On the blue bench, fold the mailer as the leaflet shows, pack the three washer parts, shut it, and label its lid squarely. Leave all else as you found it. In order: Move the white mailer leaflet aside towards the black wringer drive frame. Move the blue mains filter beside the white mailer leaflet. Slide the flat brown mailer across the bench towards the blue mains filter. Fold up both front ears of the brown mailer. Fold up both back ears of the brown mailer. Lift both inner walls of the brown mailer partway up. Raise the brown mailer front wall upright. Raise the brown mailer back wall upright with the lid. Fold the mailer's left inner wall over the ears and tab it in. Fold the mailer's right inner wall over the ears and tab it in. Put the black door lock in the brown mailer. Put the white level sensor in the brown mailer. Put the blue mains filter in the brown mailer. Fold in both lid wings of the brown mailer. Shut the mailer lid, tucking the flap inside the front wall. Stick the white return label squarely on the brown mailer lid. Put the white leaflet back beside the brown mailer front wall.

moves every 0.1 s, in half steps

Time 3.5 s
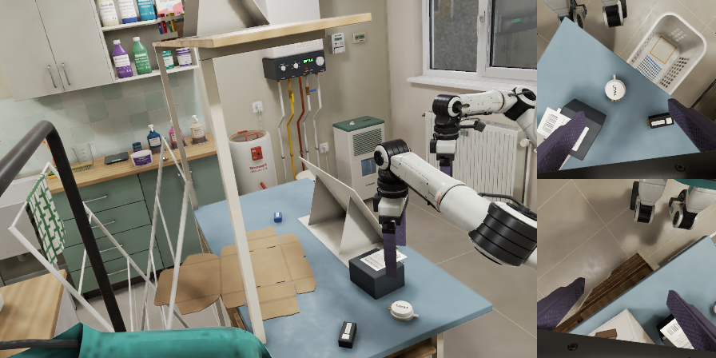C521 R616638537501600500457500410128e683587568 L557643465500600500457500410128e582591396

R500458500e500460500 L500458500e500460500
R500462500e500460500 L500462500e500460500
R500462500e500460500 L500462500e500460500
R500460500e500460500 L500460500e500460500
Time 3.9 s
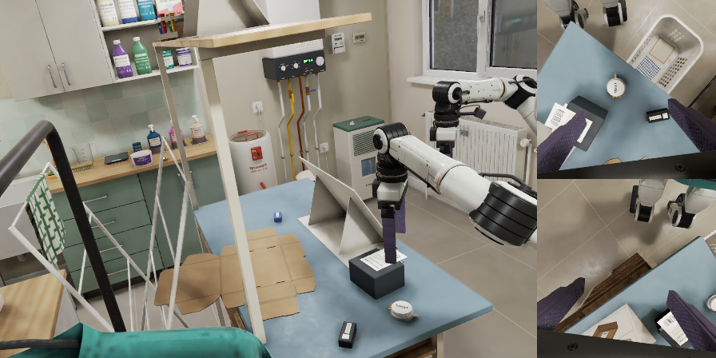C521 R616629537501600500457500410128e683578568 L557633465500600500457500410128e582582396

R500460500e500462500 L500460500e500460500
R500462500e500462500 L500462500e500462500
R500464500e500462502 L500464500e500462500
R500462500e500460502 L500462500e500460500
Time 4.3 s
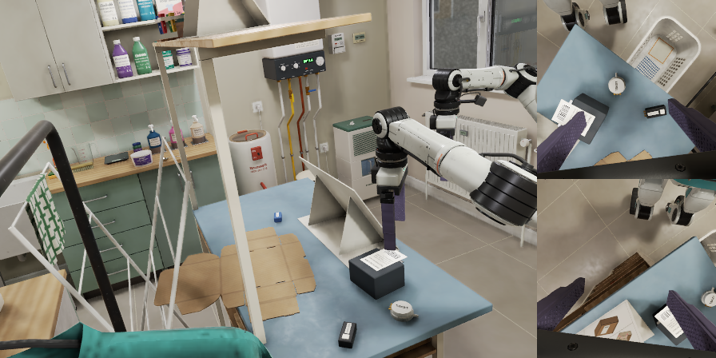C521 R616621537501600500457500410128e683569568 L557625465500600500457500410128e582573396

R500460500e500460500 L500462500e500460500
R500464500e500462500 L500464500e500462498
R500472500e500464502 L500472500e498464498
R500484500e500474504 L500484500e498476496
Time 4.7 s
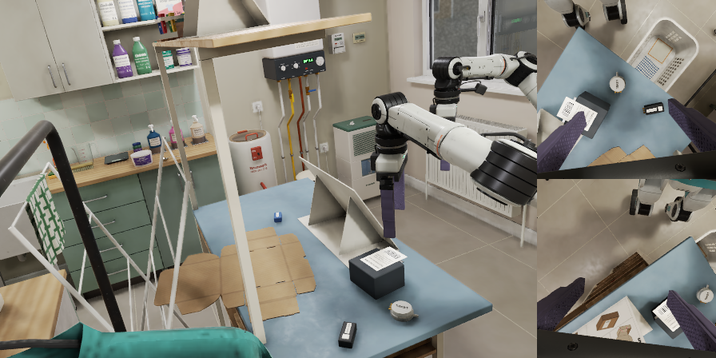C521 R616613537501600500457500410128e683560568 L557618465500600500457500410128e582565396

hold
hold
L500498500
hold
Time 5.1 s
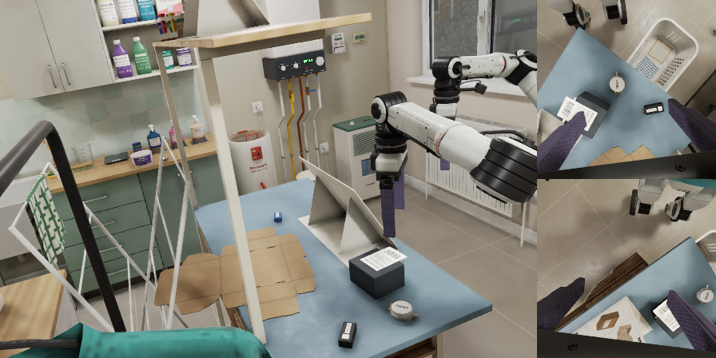C521 R616613537501600500457500410128e683559569 L557618465500600500457500410128e581564395

hold
R487498487478510507460 L500498506516486489482
R471496471457522514460 L501498514533472478500
R452490460437532517460 L497494520549458468500
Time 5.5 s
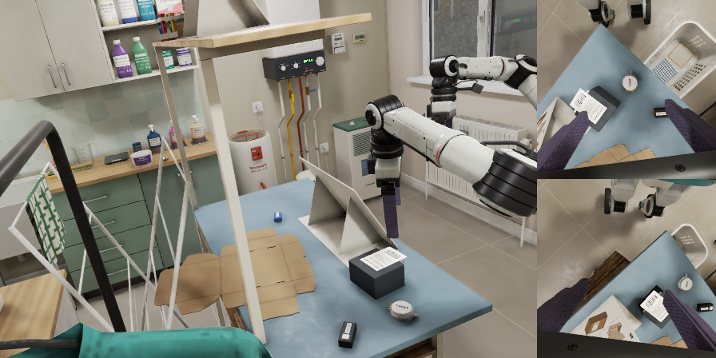C521 R612613533493597479448478417105e685563572 L557617467509598518472520406110e580567390

R436482449421538518460e522560541 L495488524556446457500
R430474449415542514460e522562537 L491484524556440451500
R428468455414544508474e518564533 L489480525554442448500
R428466463416546500500e511560528 L485476523549442442500
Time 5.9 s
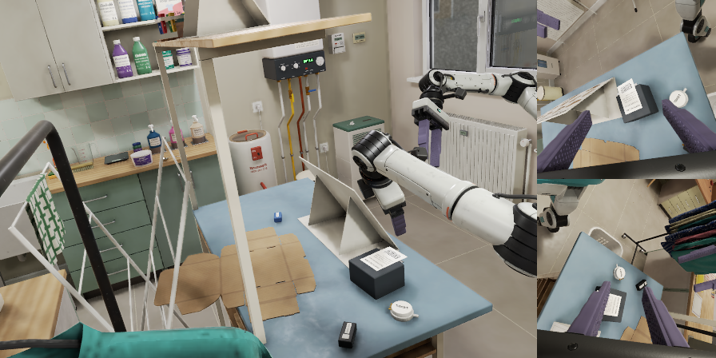C521 R596607523470566431432435467050e689577580 L555613473525574563528557423110e579580372

R427464469416546492500 L481474521545444438500
R427462475415546486500 L477474517541446436500e515548443
R429462483415544480500 L473472515537446434500
R431464489417542474500 L471472513535448430500
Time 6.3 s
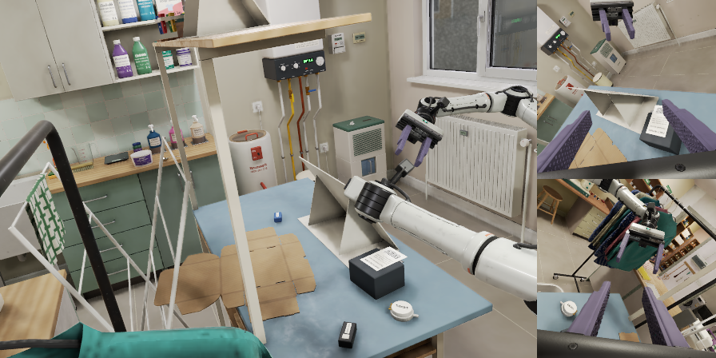C521 R580599518448521417423446534050e689589584 L550607477520538590581546463110e582591358

R430468493420542468500 L468476509535450426500
R430474497422540461500e488530505 L464478508533452424500
R432478501422538457500e484526503 L462478506531454425500
R434482503424536453500e480520501 L460482502529456423500
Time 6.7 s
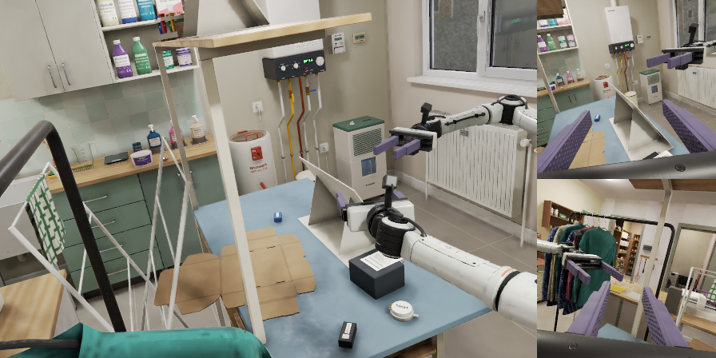C521 R563593518424493435435511575050e685597586 L541602478494507600599487507110e587600349

R438488503428534449500e474520499 L460484500526458421500
R442494503429532445500 L460486496526460421500
R446498504431532443500 L462490492526458421500
R454502504433532439500 L463496486526458419500
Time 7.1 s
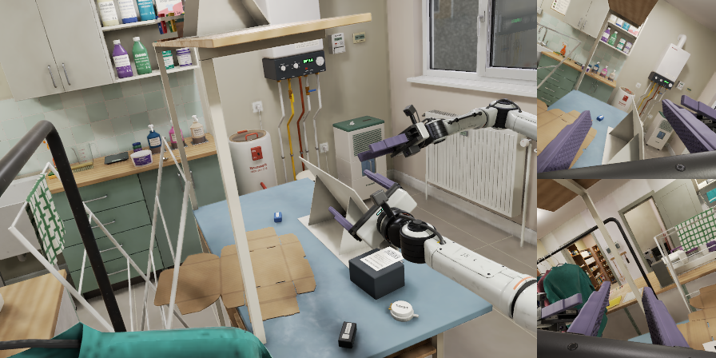C521 R552593519411500455466565568050e680598585 L533600477468500595572435524110e590601347

R460506506435534439500e457480486 L465498480526458419500
R468510507437536437500e453478482 L471500471524458421500
R478518509439538435500e455460476 L476504463524458421500
R490524508443538433500 L484510453522456421500
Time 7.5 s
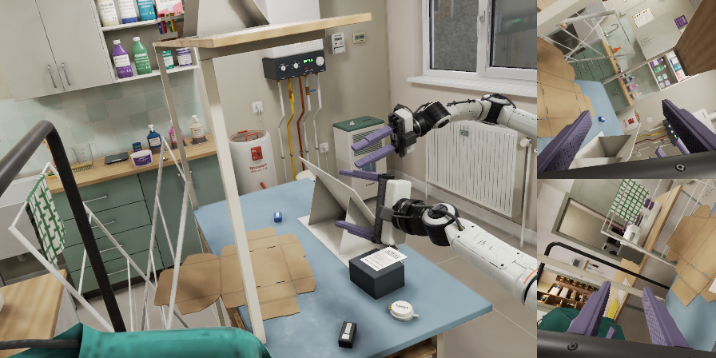C521 R546596520409534476528593523050e667589579 L527601468439514578504402520110e592597345

R500530510447538430500 L493512444520456419500
R512534507449536430500 L503516440518454419500
R524534505449536428500 L511518433516452421500
R536532500447532426500 L521520425514452421500
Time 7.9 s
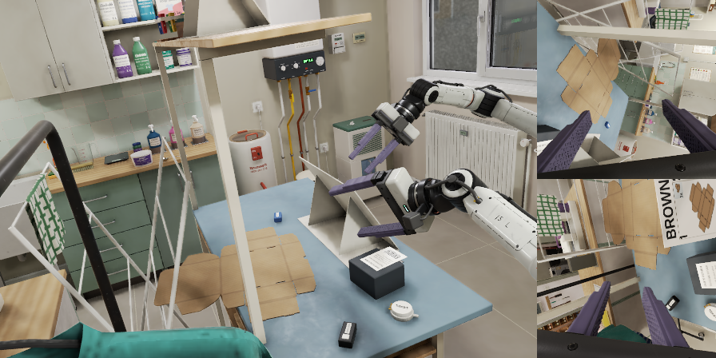C521 R549602521428566478569570482050e660583574 L529604456432541561449414501110e594594344

R548530494447528426500e463482470 L530520419512450419500
R556526489447522424500e463490470 L540518412510448419500
R561520485445516424500e459504472 L550516410506448422500
R565516483443508425500e455518474 L560514405504450420500
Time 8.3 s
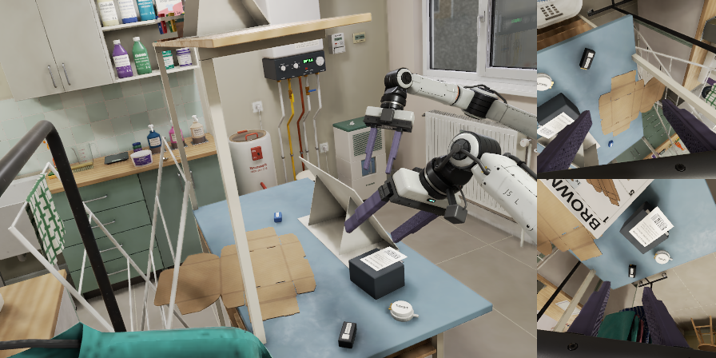C521 R562607519468582453587507452050e652581567 L539608436448575541415459468110e595590344

R567512483443502427500e453526474 L568512407502452420500
R555506487449500438500 L561506423501460432500
R540502492462498454500 L546502446498470448500
R522502497479498475500 L523500471497484472500
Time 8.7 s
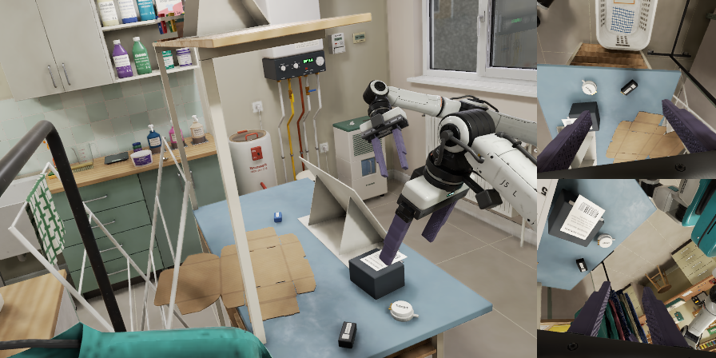C521 R573609516501568426579454459050e643589562 L551609421478592531417499444110e596588344

L506500492500494490500
L500500500500498498500
L498500500
hold
hold
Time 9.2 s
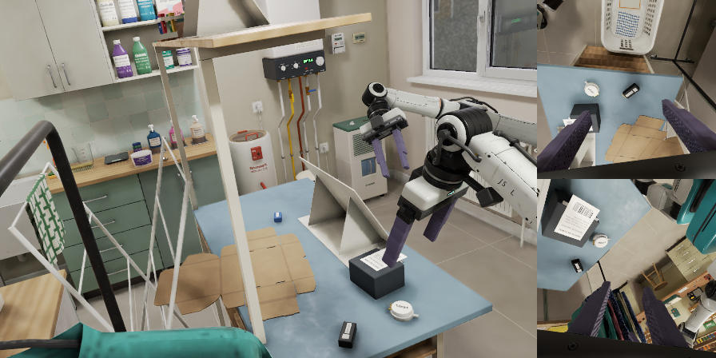C521 R573609516501568426579454459050e643589562 L551609421478592531418500443110e596588344

L498502500
hold
hold
L498500500
hold
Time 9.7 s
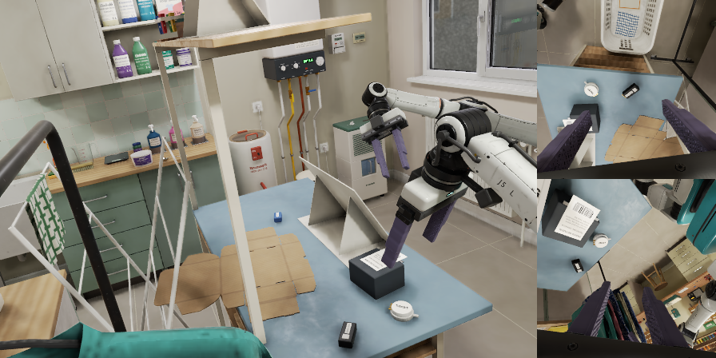C521 R573609516501568426579454459050e643589562 L551610421478592531418500443110e596588344

hold
B500500498
B499500492
B498500484
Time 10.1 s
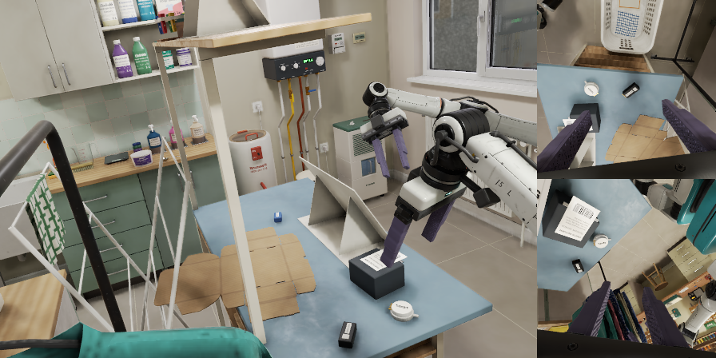C521 R573609517500568426579454459050e644589562 L551610422478592531417500444110e595588345

B498500475
R502500502 B497500466
L500500502 B496500458
B496500451
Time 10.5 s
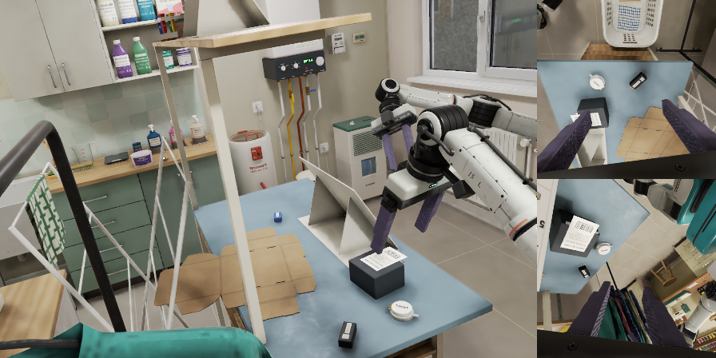C521 R582609527493568427574454451050e657589565 L550610435482592533412500453110e586588354

R502498502 B495500445
R500500502 L500500502 B495501439
B494501433
R500500500 B494500429
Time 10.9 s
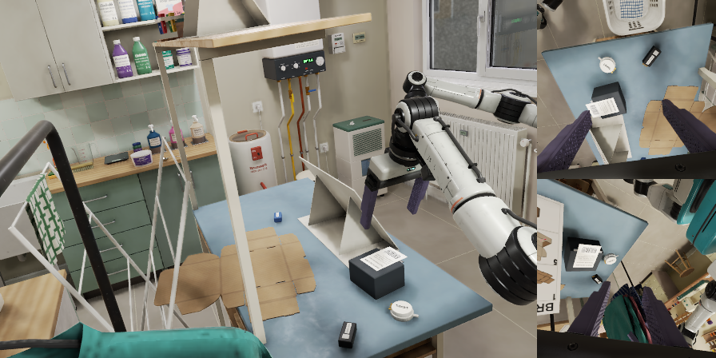C521 R600609544479568429564454438050e681589567 L551610459488593536405500470110e572587372

B493500425
B493501423
L500500500 B493501421
B493500420
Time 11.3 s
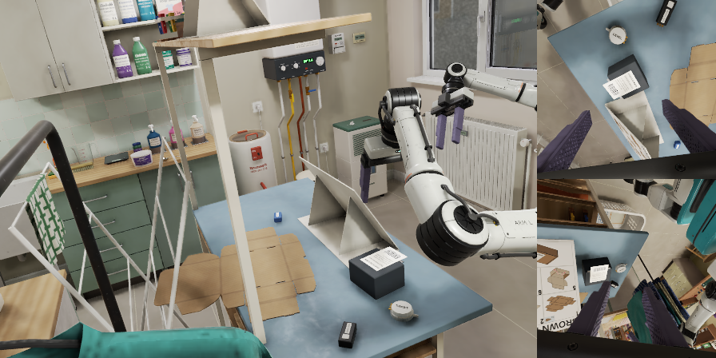C521 R628609559463568436547454425050e711589562 L560610488497593538400500493110e559587399

R502500500 B493500420
B493501421
B493501423
R498500498500500500500 B494500426
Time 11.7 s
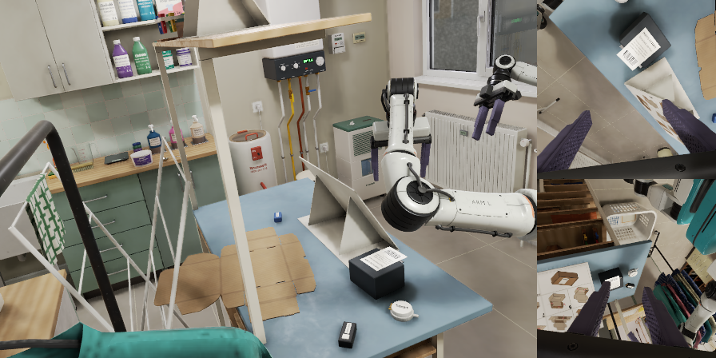C521 R659609567449568447528454415050e741589550 L575610515506593537402500518110e553587429

B494500430
B494500435
B494501440
B495501446
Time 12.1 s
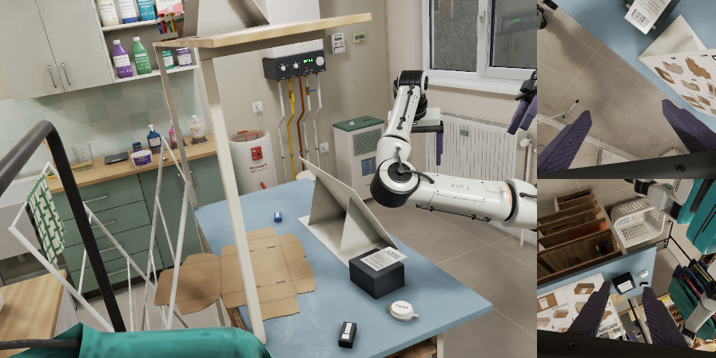C521 R686609568439567459510454411050e762589535 L593610534514593535407500537110e554587454

R498500500 B496500453
B497500461
R498500500 L500500500 B498500469
L498500498 B498500477
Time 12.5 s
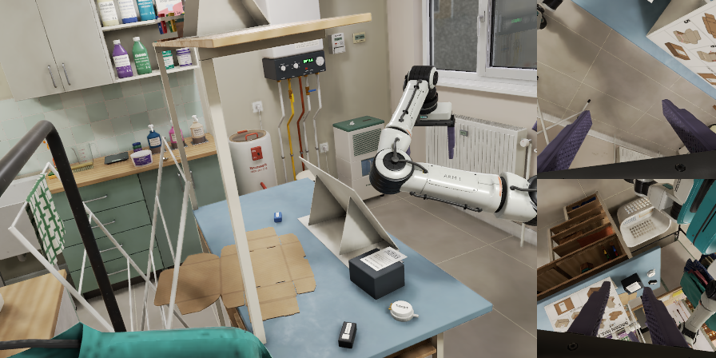C521 R702609566434567467498454411050e773589523 L606610544518593533413500549110e557587470

B498500486
R498500500 L498500498 B500500494
B503500499
B509500500
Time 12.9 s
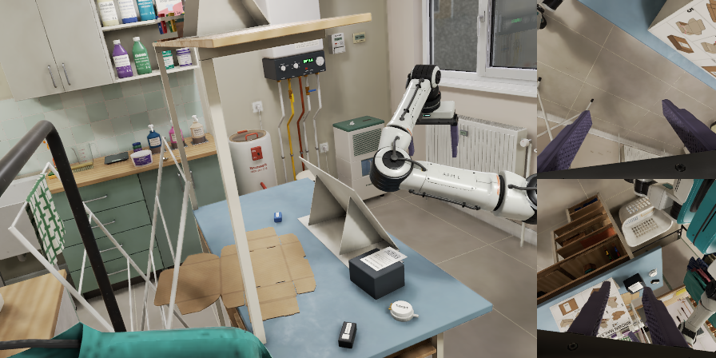C521 R705608566433567468496455411050e775589521 L608610545519592533414500551110e557588473

B516500500
B524500500
B531500500
B537500500
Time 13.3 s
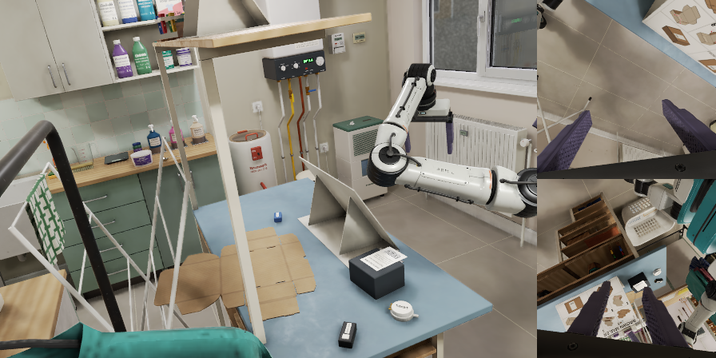C521 R705608575433568469496455411050e775589531 L609609555519592533414500551110e557588483

B542500499
L500500502 B548500499
B553500500
B557500500
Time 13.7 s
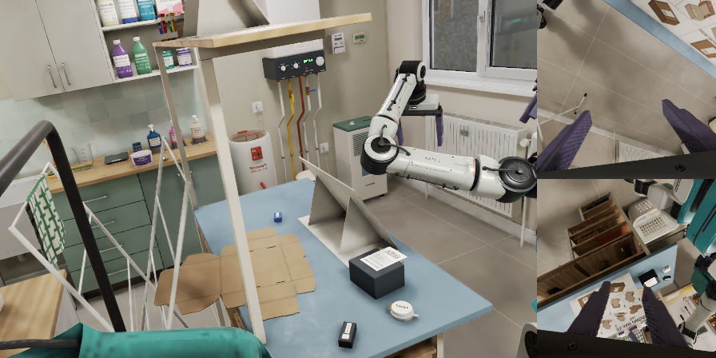C521 R705608596433568469496455411050e776589552 L609609576519592533414500551110e558588504

B561500500
B564500499
B567500499
B569500500
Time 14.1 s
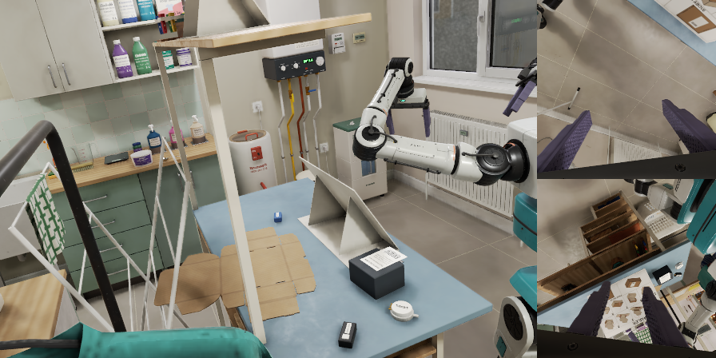C521 R706609625433568469496455411050e776589580 L609609605519592533414500551110e558588532

B570500500
B571500499
B571500499
B569500500
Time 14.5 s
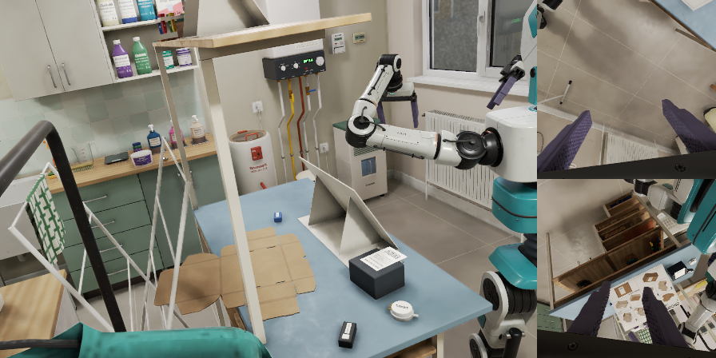C521 R706609657433568469496454411050e777589612 L610610637519592533414500551110e559588564

B567500500
B566500500
B563500500
B559500499
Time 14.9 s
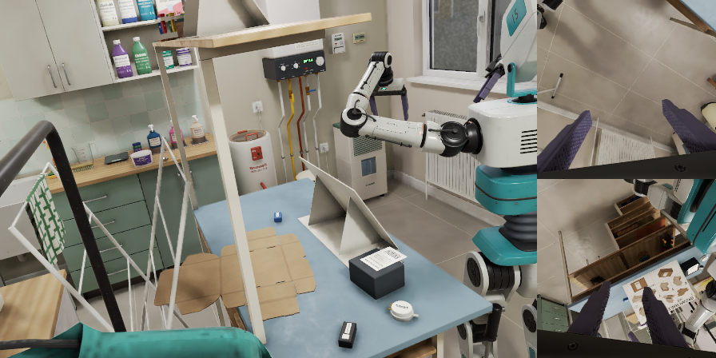C521 R706609686433567469496454411050e777589641 L610610666519593533414500551110e559588594

B554500499
B550500500
B545500500
B539500500
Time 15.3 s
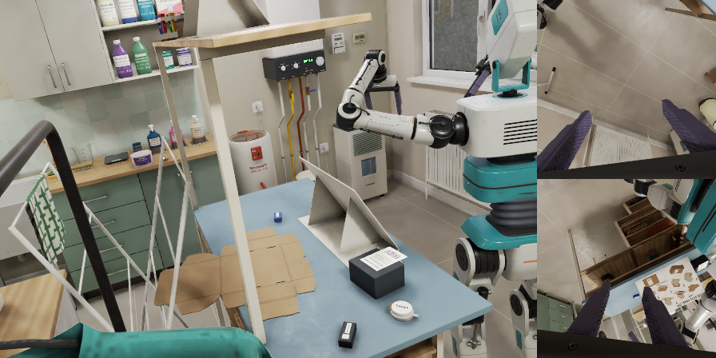C521 R707609709433567469496454411050e777589664 L611610689519593533414500552110e559588617

B532500500
B526500500
B520500500
B513500500
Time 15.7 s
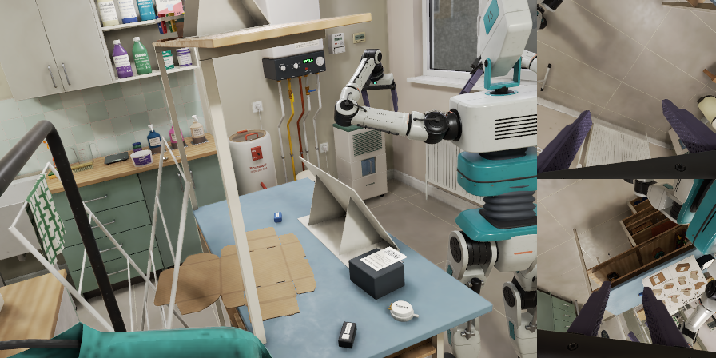C521 R707609721433567469496454411050e778589676 L611610701519593533414500552110e560588629

hold
B501500502
B501500506
B503500512
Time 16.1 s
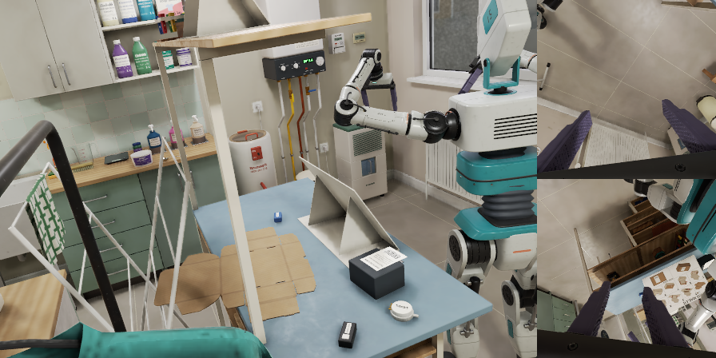C521 R706608722433567468496455411050e777589678 L610609702519592533414500551110e559588629

B505500518
B507500524
R498500500 L498500498 B508500530
R498500500500498500500 B510500535
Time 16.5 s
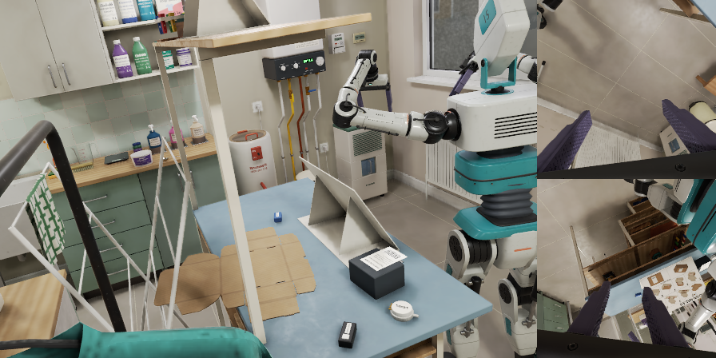C521 R697609726436567464503454411050e771589687 L603609699517592534410500545110e557588622

B511500540
B512500545
B513501549
R498500500 B514501554
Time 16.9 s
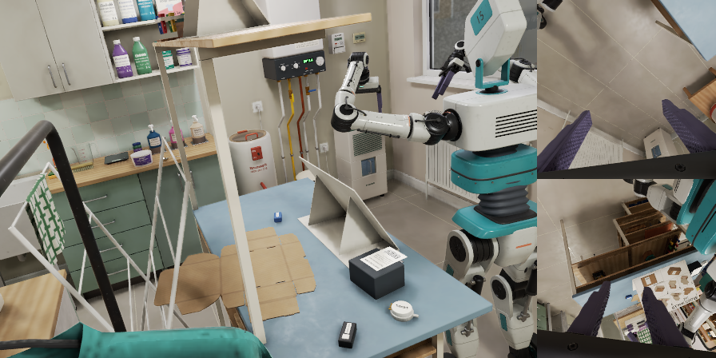C521 R679609731442567455516454412050e757589702 L589609691512592536405500532110e554588609

B515501558
L498500498 B516501562
B517501566
B518501569
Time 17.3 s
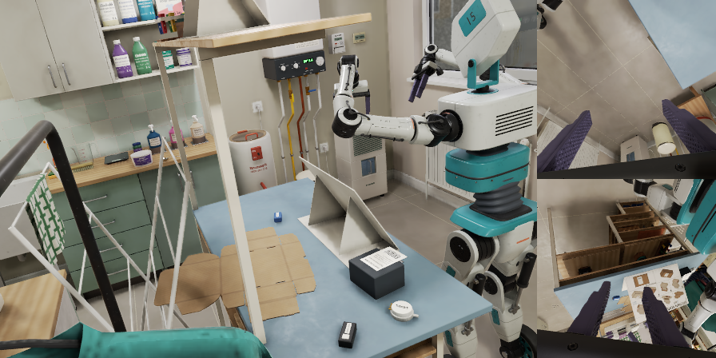C521 R653609733452567444532454417050e734589719 L572609676505592538401500513110e554588589

B519501572
B520501575
B520502578
R498500498 B521502580
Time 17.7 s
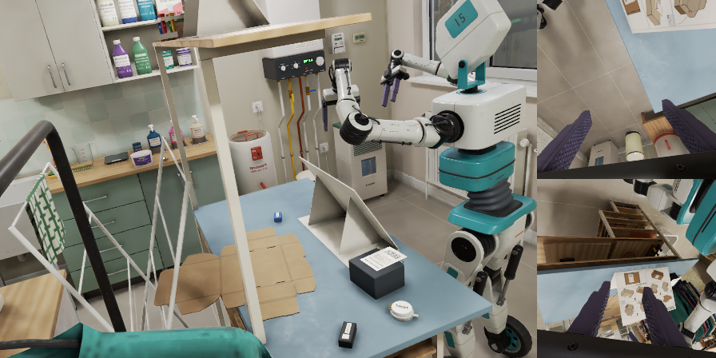C521 R621609729466567435550454427050e703589735 L556609655496592538400500490110e558588566

B521502581
B521501582
B521501583
B522502584
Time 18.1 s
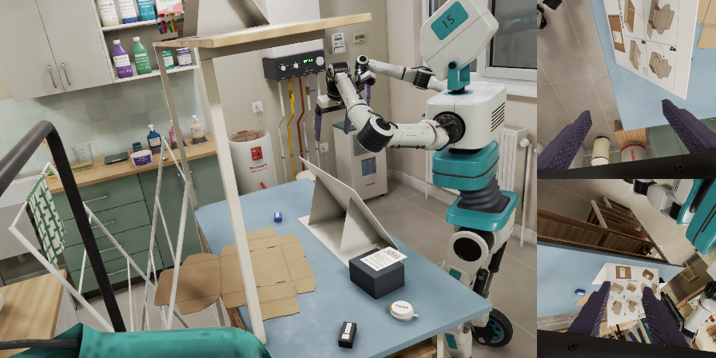C521 R588609716483567428567454442050e667589742 L544609628486592536406500465110e568588543

B522502584
B522502584
B522502583
B522501582
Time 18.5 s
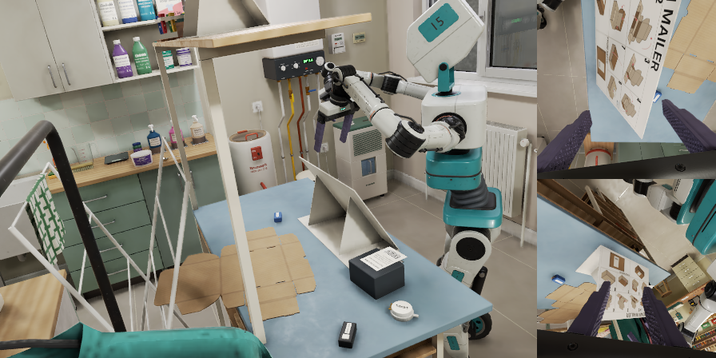C521 R559609695503567426580454461050e628589741 L539609599478592531418500442110e585588522

B521501581
B520502579
B520502576
B519501574
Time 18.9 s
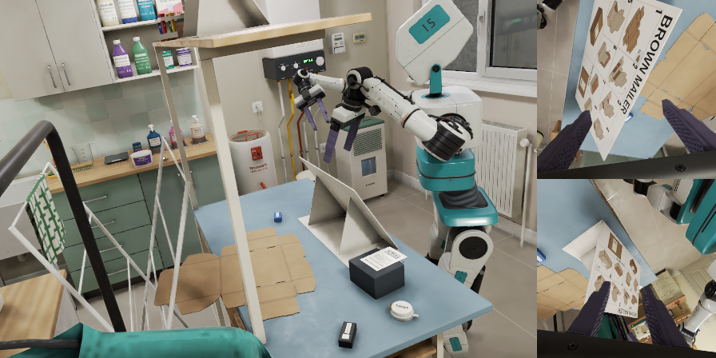C521 R536609665523567430588454484050e586589726 L542610567470592524437500422110e610588505

B518501571
B518501568
B517501565
B516501561
